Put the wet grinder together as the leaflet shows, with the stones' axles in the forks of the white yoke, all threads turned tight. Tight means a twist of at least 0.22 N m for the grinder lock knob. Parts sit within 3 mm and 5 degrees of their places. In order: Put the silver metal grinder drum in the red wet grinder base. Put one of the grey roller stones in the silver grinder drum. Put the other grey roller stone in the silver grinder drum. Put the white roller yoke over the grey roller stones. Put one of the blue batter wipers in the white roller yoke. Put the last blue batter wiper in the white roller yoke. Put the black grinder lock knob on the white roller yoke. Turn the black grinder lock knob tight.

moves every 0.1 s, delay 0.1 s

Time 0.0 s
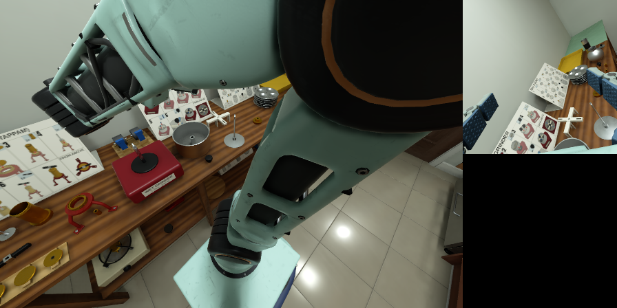C549 R467537368537507593585537463138e518500273

hold
B505502498
B516506493
B531512487
B544516482
B549518480
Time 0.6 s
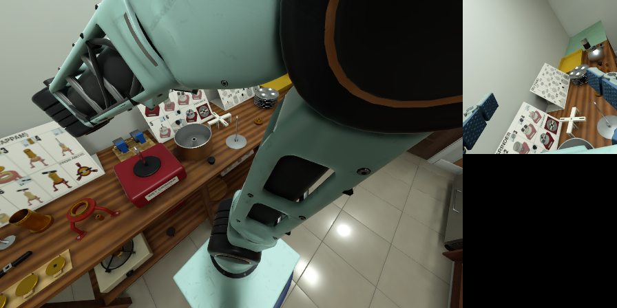C549 R467537368537507593586537464138e518500274

B548518480
B540515484
B527510489
hold
hold
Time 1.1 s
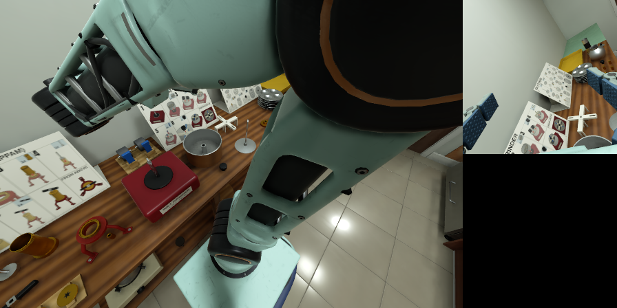C549 R467538368537507593585536463138e518500273

hold
B502501500
R499503501499500501500
R500508501498501502500
R503512501496501503500
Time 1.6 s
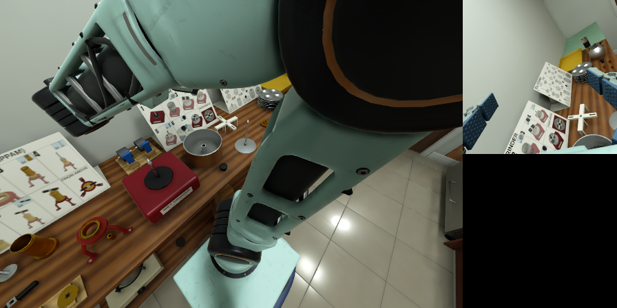C549 R467539368537509592585537462138e518500273

R503517501495502505500
R503523501493503506500e495499496
R503528500492503508500e494499495
R504533499491504510500e495499496
R504537498489505512500e494499497
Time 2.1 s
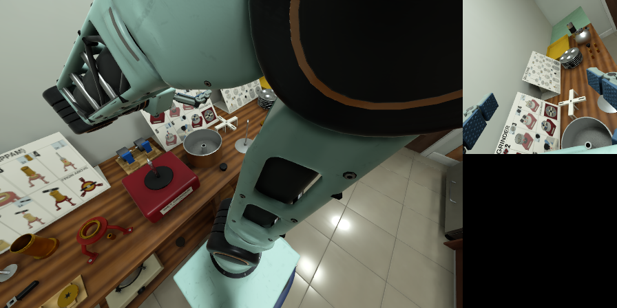C549 R469552368540525588577543453138e515500272

R503541496488506514500e494499496
R502544493487507516500e493499497
R501548490487509518500e492499498
R498550487486511521500e491499498
R495550485486513523500e491500499
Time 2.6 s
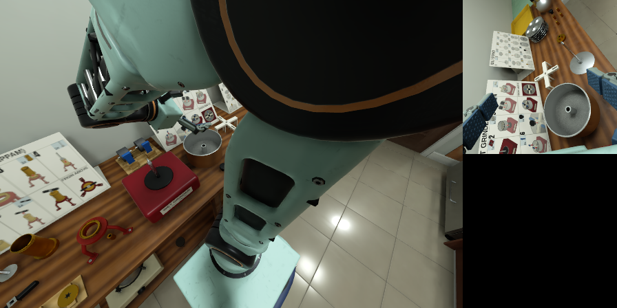C549 R470577364539556573553551432138e510499271

R490550483486515526500e491500500
R485549482487518528500e490500501
R481545482487521529500e490499502
R476541483488523531500e490499504
R471535487489526533500e491499505
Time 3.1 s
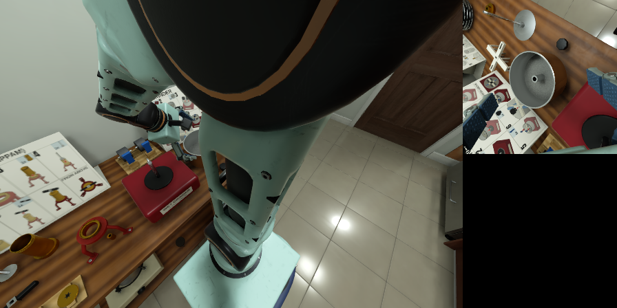C549 R461602355522586545498547412138e504499273

R467529492490529534500e491500507
R464522500491532535500e491501508
R463514509492535535500e492501509
R466507519494538535500
R471500530495541535500
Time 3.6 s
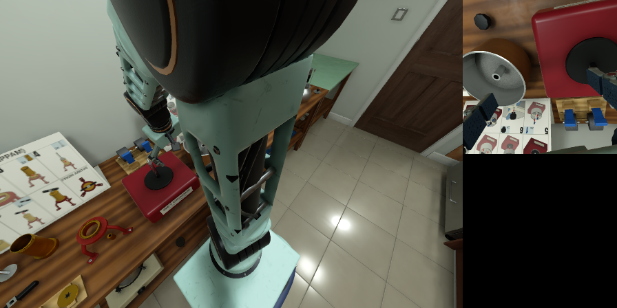C549 R442613357485594530425509434138e499499278

R480494541496544535500
R492489551498547535500
R506486558499548533500
R522484563500550532500e504501515
R538484564500552531500e508501516
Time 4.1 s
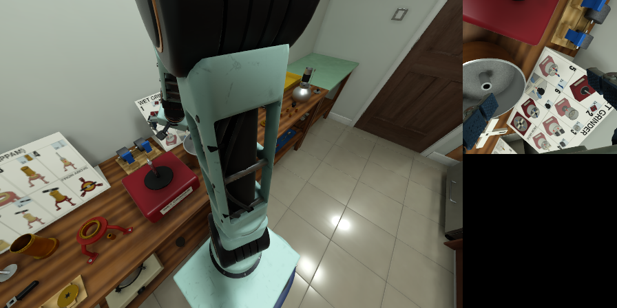C549 R440608383464579549412454509138e498500285

R558485568501560534500e511502518
R573489565501563535500e513503520
R573498550500559532500e514505522
R566509534498558531500e518507528
R552520522497557534500e524511537
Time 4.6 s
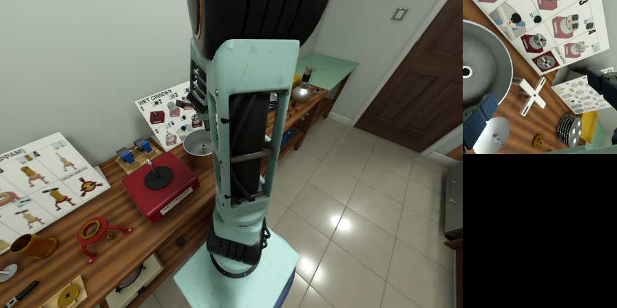C549 R475605412492565576502424565138e506502297

R528525512496550534500e529515540
R505524503496542531500e530519539
R493521498496536529500e529521536
R487516495496532527500e529522533
R487512493496529525500e529522529
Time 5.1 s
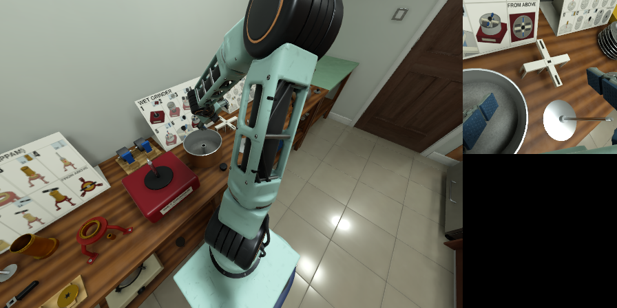C549 R479617413510573568583456535138e521512317

R487509490495526523500e529523525
R488505488494522520500e530524520
R489501487493517516500e530525516
R491499488493510513500e530525513
R492496489493504509500e530523509
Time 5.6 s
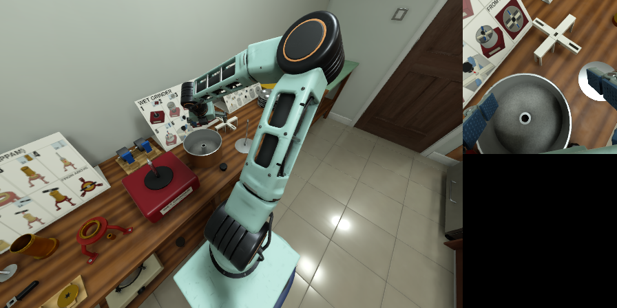C549 R473619407506583555600491502138e537525327

R493493490494498507500e529523506
R494490491496494505500e528521502
R496488492498491503500e526520500
R498488494499489502500e524518499
R499488496500489501500e520516498
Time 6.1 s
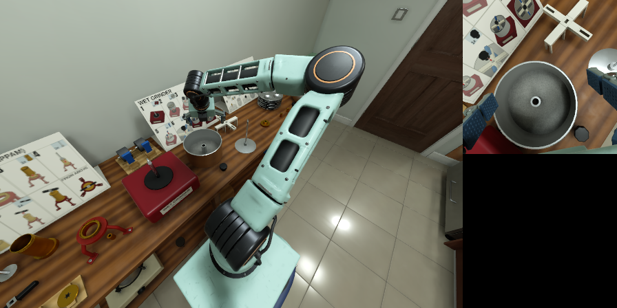C549 R471614402493587549599500514138e552536328

R500489497501490500500e516513497
R500491497501492500500e513511497
R500492498501494500500e510508498
R501494499501495500500e508507498
R501496499501496500500
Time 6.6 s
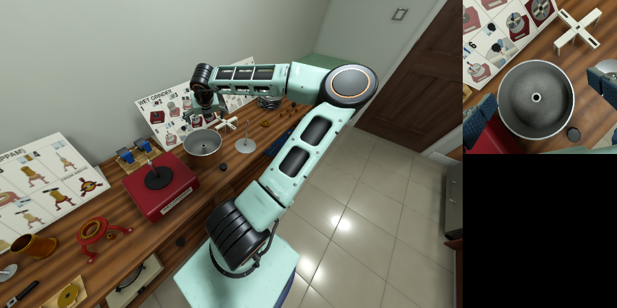C549 R471609401486586550596500528138e559541327

R500498500
R500499500
hold
hold
hold
hold
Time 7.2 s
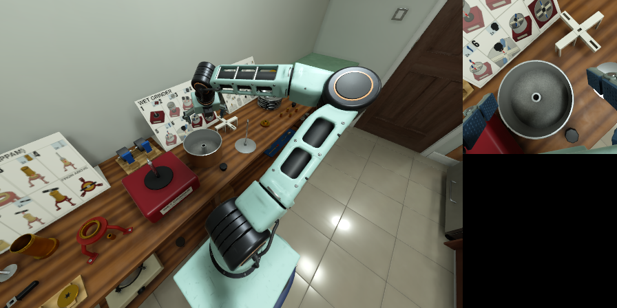C549 R471608401485585550596500529138e559542326

hold
hold
R501500500
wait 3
R501512500500500500496
R502525500
R501538501e503515510
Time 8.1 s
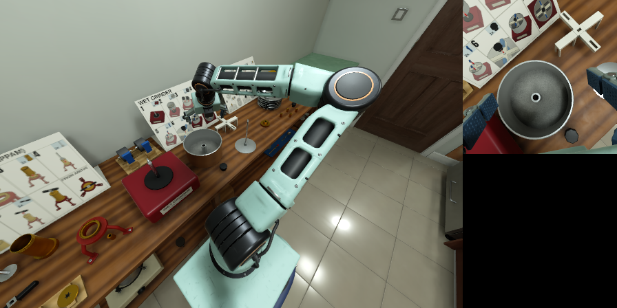C549 R472612401485586550596500529134e560543327

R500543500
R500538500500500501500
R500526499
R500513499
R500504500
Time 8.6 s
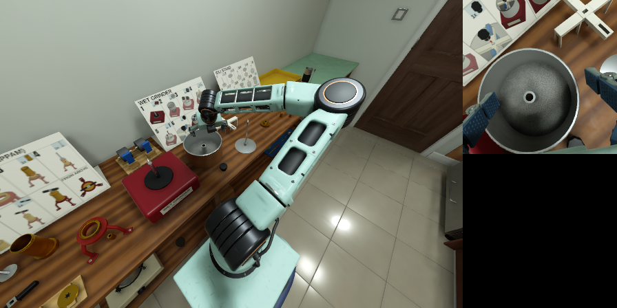C549 R472630401484585550596500529134e560549331

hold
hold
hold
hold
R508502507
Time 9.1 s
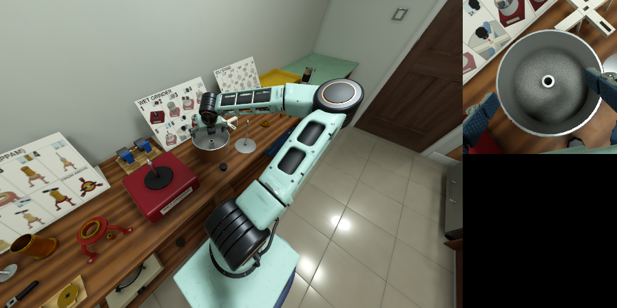C549 R472630401484585550596500529134e560549331

R516505514e508509498
R523511521e511515498
R525518524e511517499
R519528518e507519503
R509535508e503520507
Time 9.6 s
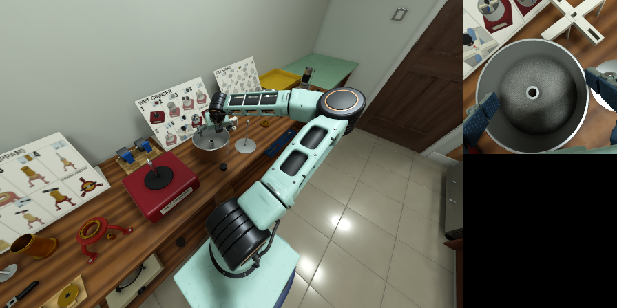C549 R482636410485586549596500529134e565557331

R502537502e501520509
R500534500e500519509
R500526499e500516507
R500518499e500512505
R500509500
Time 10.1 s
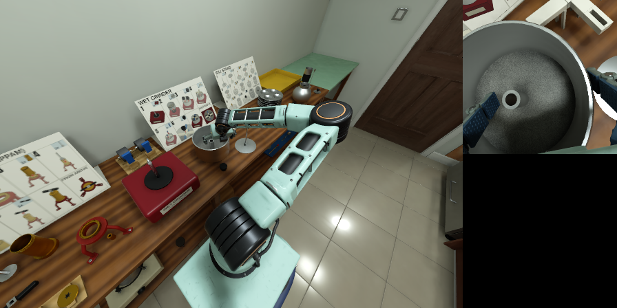C549 R483653411485585550596500529134e566566335

hold
hold
hold
hold
R500500500500500500460
R500500500500500500460
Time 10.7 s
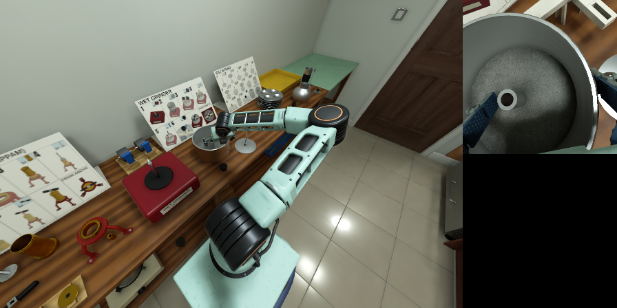C549 R483655411485585550596500529133e566567335

R500500500500500500460
R500500500500500500460
R499500500500500500460
R499500500500500500490
R500500500500500500490
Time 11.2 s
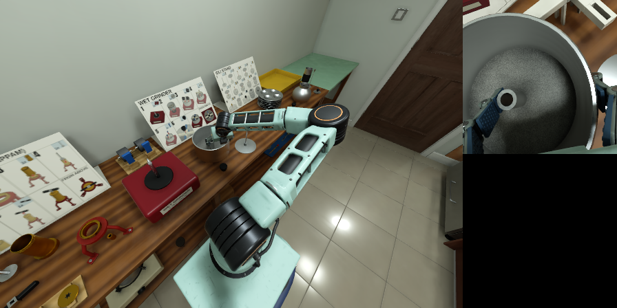C549 R483655411485585550596500529111e566567335

R500498500500500500490
R500497500
R499494500
R499490500
R499483500
R500475500
